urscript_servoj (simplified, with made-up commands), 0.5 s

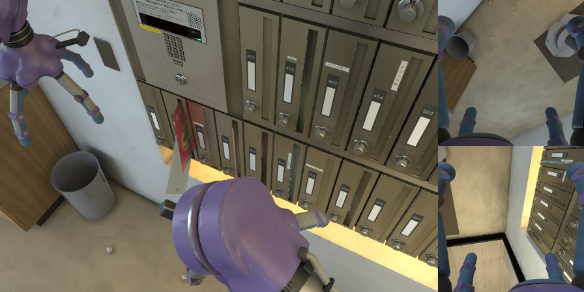R joints 39 100 135 -120 131 -115, 367 -407 1291, 28 -13 -95, 31 -93 22, 195, tips 0 -110 179, 109 0 179, 0 109 179, -109 0 179. L joints 94 -19 23 74 -162 156, 737 18 1265, 0 0 -100, -44 -90 0, 195, tips 0 110 179, 110 0 179, 0 -110 179, -110 0 179. Camera 137 -389 1881, 59 6 -80, -1 -100 -8
right: servoj([0.6746, 1.7494, 2.3525, -2.0990, 2.2803, -2.0065])
right: rq_move(0)
right: set_thumb([0.000, -0.110, 0.179])
right: set_index([0.109, 0.000, 0.179])
right: set_middle([0.000, 0.109, 0.179])
right: set_ring([-0.109, 0.000, 0.179])
left: servoj([1.6491, -0.3260, 0.4062, 1.2873, -2.8224, 2.7142])
left: rq_move(0)
left: set_thumb([0.000, 0.110, 0.179])
left: set_index([0.110, 0.000, 0.179])
left: set_middle([0.000, -0.110, 0.179])
left: set_ring([-0.110, 0.000, 0.179])

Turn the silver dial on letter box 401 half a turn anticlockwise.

right: servoj([0.6347, 1.6771, 2.2887, -2.0809, 2.2666, -1.9382])
right: rq_move(31)
right: set_thumb([0.000, -0.096, 0.178])
right: set_index([0.094, 0.000, 0.178])
right: set_middle([0.000, 0.094, 0.178])
right: set_ring([-0.094, 0.000, 0.178])
left: servoj([1.6520, -0.3258, 0.4003, 1.2781, -2.8114, 2.7042])
